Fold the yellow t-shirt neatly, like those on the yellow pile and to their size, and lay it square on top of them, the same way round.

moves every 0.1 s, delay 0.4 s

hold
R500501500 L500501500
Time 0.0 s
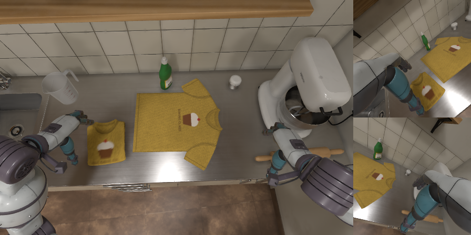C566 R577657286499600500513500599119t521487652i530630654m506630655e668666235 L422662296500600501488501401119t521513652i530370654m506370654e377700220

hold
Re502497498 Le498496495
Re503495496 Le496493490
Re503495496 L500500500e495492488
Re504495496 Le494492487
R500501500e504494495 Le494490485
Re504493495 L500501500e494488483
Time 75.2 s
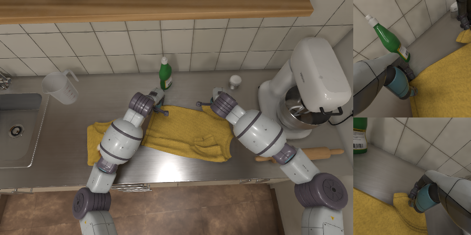C566 R551730367500600499525501597000t522552651i529570654m506565652e626682258 L479731365500600500480500402023t521464653i530420654m506421654e419717248

Lt500494499i500505500m500505500
Lt500494499i500505500m500505500
Lt500494500i500505500m500505500
Li500505500m500505500
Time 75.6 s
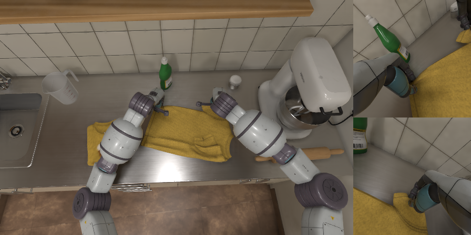C566 R551730367500600499525501597000t522552651i529570654m506565652e626682258 L479731365500600500480500402013t521459654i530425654m506427654e419717248

Lt500495500i500505500m500505500
Lt501493500i500506500m500505500
Lt501498499i500507499m500505499
Lt501491497i500506498m500503498
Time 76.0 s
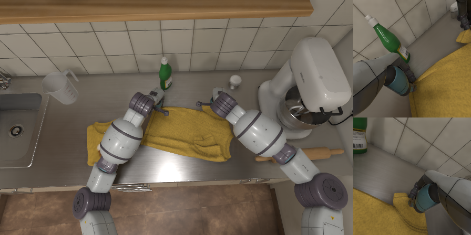C566 R551730367500600499525501597000t522552651i529570654m506565652e626682258 L479731365500600500480500402002t521454654i530431655m506433655e419717248

Lt502478492i499514494m500507496
Lt504467487i499520491m501510495
Lt504464485i499523490m501511495
hold
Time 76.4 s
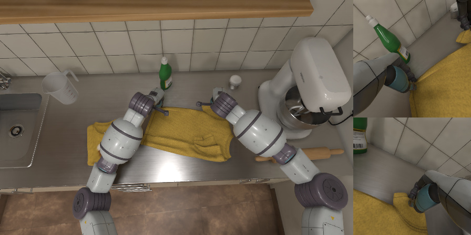C566 R551730367500600499525501597000t522552651i529570654m506565652e626682258 L479731365500600500480500402000t521453655i530433656m506436655e419717248

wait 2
R500500500
R500499500501500500500
R500497501 L500503500
R500495500501500499500 L500502500501500500500
R500493499502500499500 L499500500502500500500
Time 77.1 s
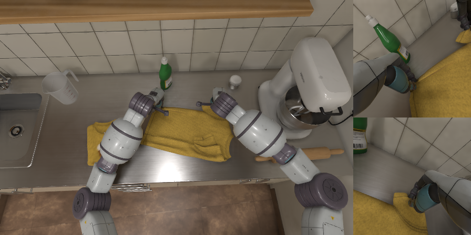C566 R551730367500600499525501597000t522552651i529570654m506565652e627682258 L479731365500600500480500402000t521452654i530434655m506438654e419717248

R499491498502500499500 L499498499502500500500
R499488497503500499500 L500497498503500499500
R500487496503500499500 L500496498504500499500
R500486495503500499500 L499495497504500499500
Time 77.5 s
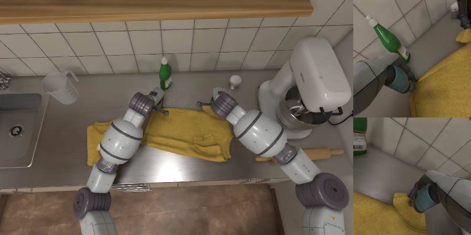C566 R551729367500600501525499597000t522552651i529570654m506565652e627681257 L479731365500600500480500402000t521452654i530434655m506438654e419717248

R499485494504500499500 L499493497503500499500
R498485492504499499500 L498493497504500499500
R499485491504499499500 L498493496504500499500
R498485489504500499500 L498494494504500499500
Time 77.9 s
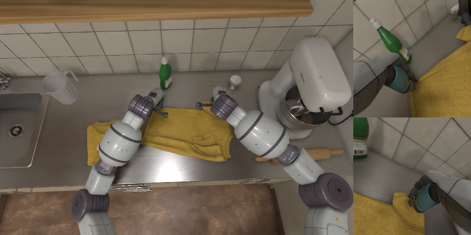C566 R551724365502600505525494597000t522552651i529570654m506565652e629679257 L479730365501600505481505402000t521451654i530434656m506438655e417718246

R497485487504500499500 L499493493505501499500
R497487486504500498500 L499494493504501499500
R497488485504500499500 L498495493504500499500
R497491484504500499500 L498497493504500499500
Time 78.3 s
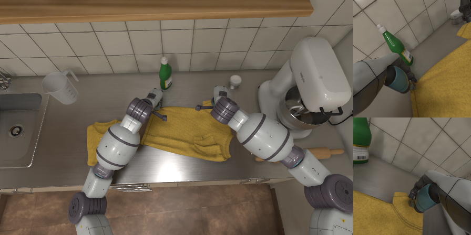C566 R550716362503599513525487596000t522552651i529570654m506565652e634676255 L478726363502599512481512403000t521451654i530434656m506438655e413719242

R497492484504500499500 L498498493504500499500
R496494484504500498500 L498499493505500499500
R497494483504500498500 L497499493505500499500
R496495481504500499500 L497499492504500499500
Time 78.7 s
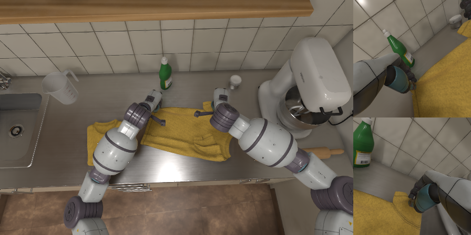C566 R549710356505598520524480595000t522552651i529570654m506565652e638674254 L477724360503598519480519404000t521451654i530434656m506438655e409720238

R496496481504500499500 L498499492504500498500
R496498481504500498500e505505497 L498500492505500499500
R496499481504500498500e503504498 L498500493505500499500
R496500481504500499500 L498501493504500499500
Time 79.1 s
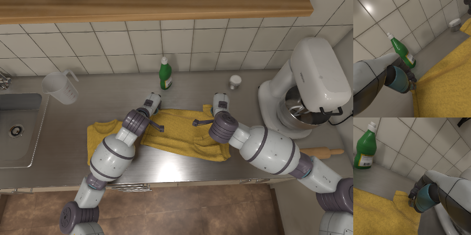C566 R548707349507596527524473593000t522552651i529570654m506565652e641673252 L476723357505597525480526405000t521451654i530434656m506438655e406722233

R496501482504500499500 L499501493504500499500
R496504482503501499500 L499502493504500499500
R496506483503501499500 L498502494504500499500
R496509483503500498500e503494499 L498504494504500499500
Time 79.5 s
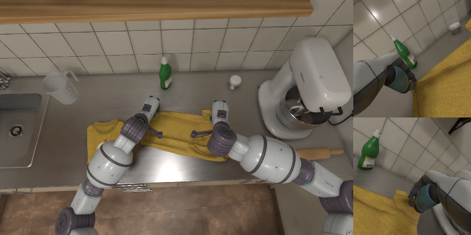C566 R546706340508594533523466591000t522552651i529570654m506565652e643675251 L476722354506594532481533408000t521451654i530434656m506438655e402724228

R496511483503500498500e502485500 L499504494504500499500
R496510483504500499500e502483500 L499504494504500499500
R497511484503500499500e501483500 L498504494504500499500
R497511486502500499500e499482501 L499504495503500499500
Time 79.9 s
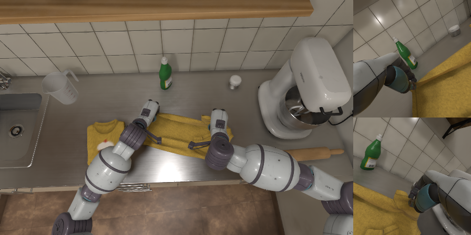C566 R545707334509592538524461589000t522552651i529570654m506565652e644676250 L475723352507592537481538409000t521451654i530434656m506438655e400726224

R497511487502500499500e496481502 L499504496502500499500
R497513488e494482503 L499505497502500500500
R497513489501500500500e493482503 L499504497502500500500e496501494
R498513490501500499500e492482503 L499504497502500499500e496501493
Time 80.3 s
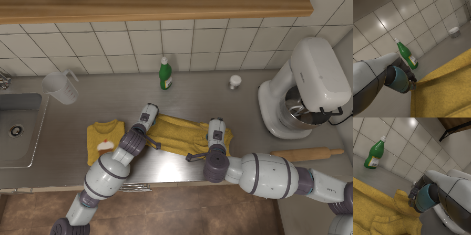C566 R544712326511589544522455586000t522552651i529570654m506565652e645667250 L475724349509590544482544412000t521451654i530434656m506438655e397728218

R498511491501500499500e491482503 L499502498e498501494
R498512493501501500500e492487503 L500504498501500500500e499503496
R499510495e493491503 L500503499e499502497
R499508496500500500500e494492502 L500503499501500500500
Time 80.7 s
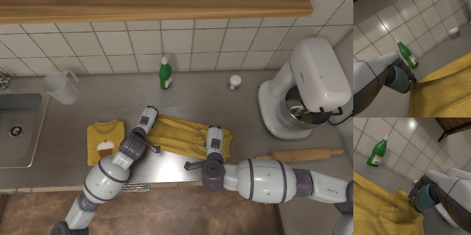C566 R542718321512588547522452585000t522552651i529570654m506565652e642659252 L475726348509588546482547414000t521451654i530434656m506438655e396729215

R499505497e496491501
R500504498500500499500e497494501 L500501499
R500502499
R500502499500500500500
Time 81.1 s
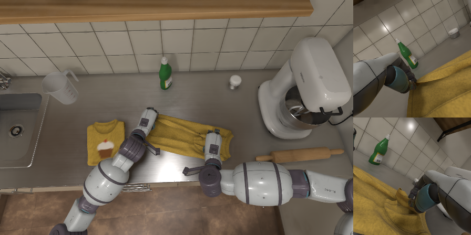C566 R542722318512587548522450584000t522552651i529570654m506565652e639655253 L474728347510587548482549414000t521451654i530434656m506438655e396730213

hold
R500500500
hold
hold
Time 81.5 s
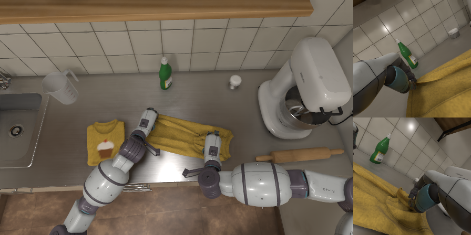C566 R542724317513586549522450584000t522552651i529570654m506565652e638653253 L474728347510587548482549415000t521451654i530434656m506438655e396730213

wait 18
R500500500498500501500 L500500500499500500500
R500500500496500501500 L500500500496500501500
R500501500493500502500 L500499500493500502500
R500501500490500503500 L500499500490500502500
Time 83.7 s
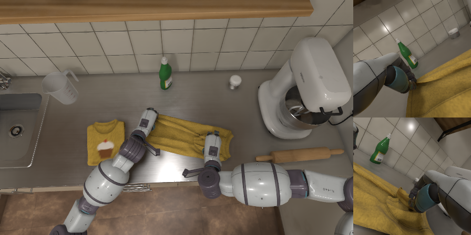C566 R542724317513586549522450584000t522552651i529570654m506565652e638653253 L474728347510587548482549415000t521451654i530434656m506438655e396730213

R501501501488500503500 L500500500488500502500
R501501501488500503500 L500499501488500503500
R500501500489500503500 L501499501489500503500
R500501500489500504500 L501499501489500503500
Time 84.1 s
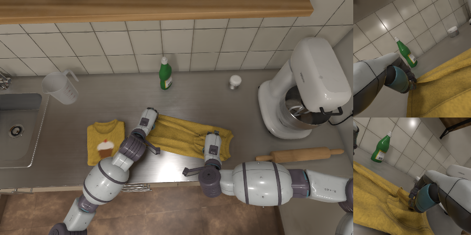C566 R541724317511590542523457587000t522552651i529570654m506565652e640653252 L474728346508591541482542411000t521451654i530434656m506438655e396727217

R500501500489500504500 L500500500488500502500
R500501501488500503500 L500499500488500502500
R500502501488500503500 L500499501489500503500
R500502501489500503500 L500500501489500503500
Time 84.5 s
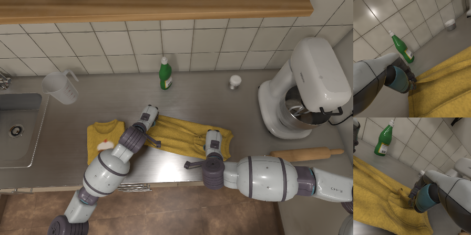C566 R541725316507597525524474593000t522552651i529570654m506565652e642653251 L474728346505597525481526405000t521451654i530434656m506438655e399722225

R501502500492500503500 L500500501491500502500
R501500500495500502500 L500500500494500501500
R500500499497500501500
hold
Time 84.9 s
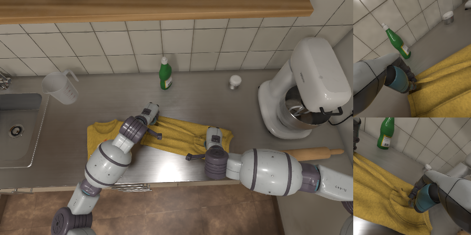C566 R541726316502600508525492596000t522552651i529570654m506565652e643653250 L474728345501600508480508402000t521451654i530434656m506438655e403719232

hold
hold
hold
hold
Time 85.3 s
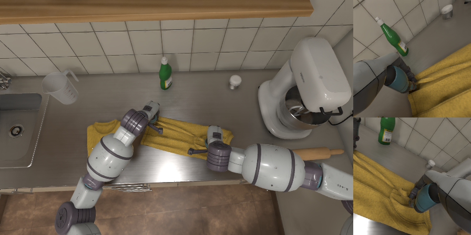C566 R541727315500600500525500597000t522552651i529570654m506565652e643654250 L474729345500600501480501402000t521451654i530434656m506438655e405718235

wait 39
R500500501499500500500 L500500502498500501500
R500499502497500501500 L501499503497500501500
R501499502496500501500 L501499504497500501500
R501500501497500501500 L500500504497500501500
hold
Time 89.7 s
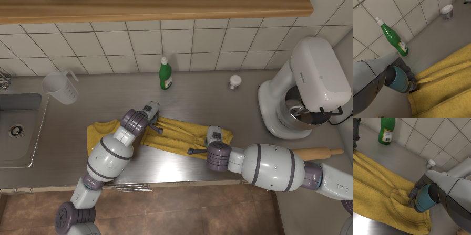C566 R541727316500600500525500597000t522552651i529570654m506565652e643654250 L474729345500600500480500402000t521451654i530434656m506438655e405718235

hold
L500500500
hold
hold
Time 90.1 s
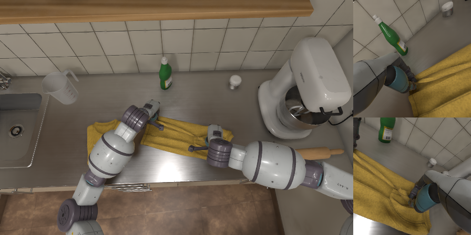C566 R541727316499600496525505597000t522552651i529570654m506565652e644654250 L474728347499600496480496402000t521451654i530434656m506438655e407717238

R500500498498500500500t503521491i500482493m501496498 L500500498498500500500t504468487i499521491m501508495
R499499496496500501500t501508496i501492496m500504500 L499499496496500501500t502484493i500508495m500498498
R498498494495500501500t500489501i501506500m500514502 L499499494495500501500t501506498i500491498m500487500
R499499493495500501500t499480502i500513500m500516502 L499499493495500501500t500517500i499484501m500481501
R499499493496500501500t499478503i500514501m500514502 L498499493495500501500t500520501i499483500m500481501
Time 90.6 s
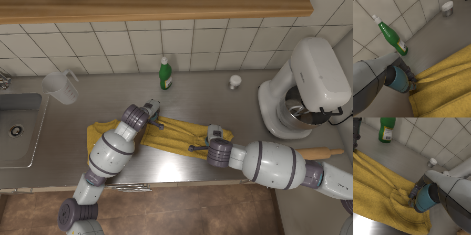C566 R541726316499600495525505597000t522552651i529570654m506565652e643654250 L474728346499600496480495402000t521451654i530434656m506438655e407717238

R499499492496500501500t499488502i500508501 L498499492496500501500m500490500
R498499491496500501500 L498500491497500501500t500504500i500497499
R498500491497500501500 L498500491497500501500
R497500490t500501500 L498500491
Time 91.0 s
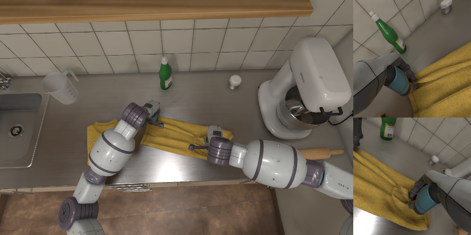C566 R541726313497599488525512596019t522539652i530579654m506579654e644654250 L474728343498599489480488403018t522460653i530422655m506422655e408715239

R497500490 L498500490
R498499490 L497500490
R498499490 L497500490
R498499490 L498500490
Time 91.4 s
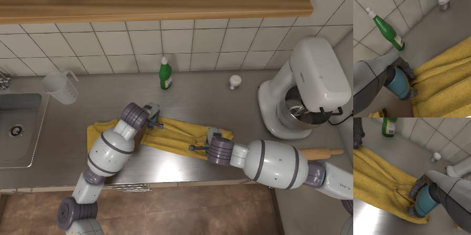C566 R540726309496599484525517595032t521531654i530584655m506584655e644654250 L473728339496599484480484403032t522468653i530416655m506416654e407715238

R498499490 L498499490
R498498491 L498497491
R498496492 L498495491
R498493492 L498493491500500500500
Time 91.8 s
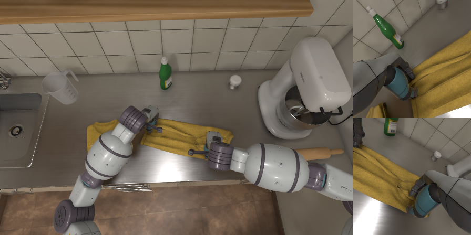C566 R539726304496599484525517595031t521532653i530584655m506584655e645654249 L472728335496599484481484403032t522468653i530416655m506416654e404715235

R498491492502500499500 L498490492502500499500
R499488494503500499500 L499485493503500499500
R499485495504500499500 L498482493504500499500
R499484496504500499500e499485498 L498480494504500499500e496497498
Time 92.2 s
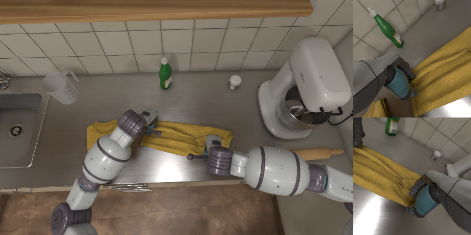C566 R538724300496599484525517595031t521532653i530584655m506584655e645653249 L471726331496599484481484403032t522468653i530416655m506416654e401715233

R499485496504500499500e499486498 L499482496504500499500e493491499
R499488497503500499500 L500485498503500499500e493492499
R500492499502500499500 L499489498502500499500
R500496500 L500495499
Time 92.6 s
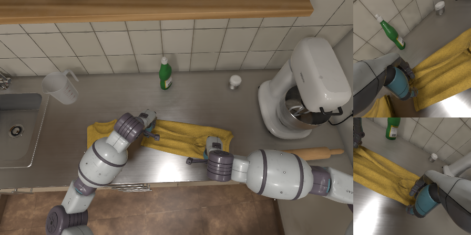C566 R538718298497599489525511596031t521532653i530584655m506584655e645648248 L470719328497599490480489403032t522468653i530416655m506416654e399713231

hold
hold
hold
R500500500501499500500t500499500i500501500m500501500 Lt500501500i500499500m500499500
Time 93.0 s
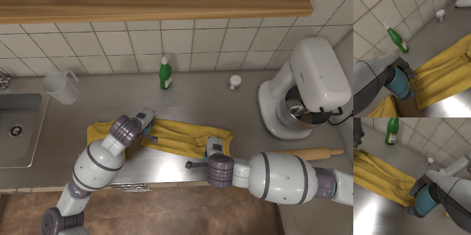C566 R537714297498600494525507597031t521532653i530584655m506584655e645645248 L470714327499600494480494402032t522468653i530416655m506416654e396711231

R500499501t500497500i500503500m500503500 L500500499500502500500t500503500i500497500m500497500
R501498502501498500500 L500500499501505500500
R501498504502496500500 L499501499501507500500
R501497505503495500500 L499501498500509500500
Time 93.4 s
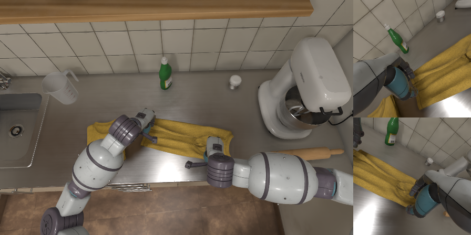C566 R537714297498600494525506597032t521532653i530584655m506584655e645645248 L470713327499600494480493402032t522468653i530416655m506416654e397711231

R501496506504494501500 L499501497500511499500
R502495507505493501500 L499501496500514499500
R502495508505492501500 L498502496500515499500
R502494509505492501500 L498501496500516499500
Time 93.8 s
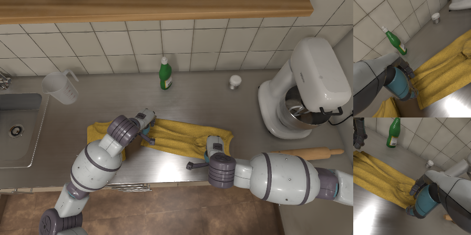C566 R538713299499600497520504598037t521529654i530587655m506587655e647645247 L470714326498600494470494405037t521471653i530413655m506413654e395711229

R502495509505492502500 L498501496500516499500
R502495509506491502500 L499501496500516499500
R502494509506491501500 L499502496500516499500
R502494508505492501500 L498502496500516499500
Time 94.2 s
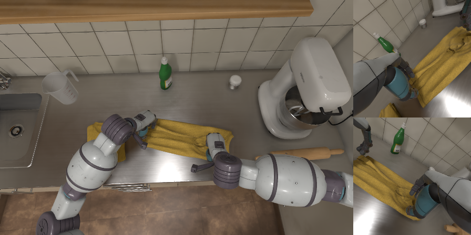C566 R538710303498600504508496600037t521529654i530587655m506587655e651645245 L469714325498600495450495414038t521471653i530413655m506413654e393710227

R502495508505492501500 L498502496500516499500
R502495509506491502500 L498501496500516499500
R502495509506491502500 L499501496500516499500
R503495509505492501500 L499501496500516499500
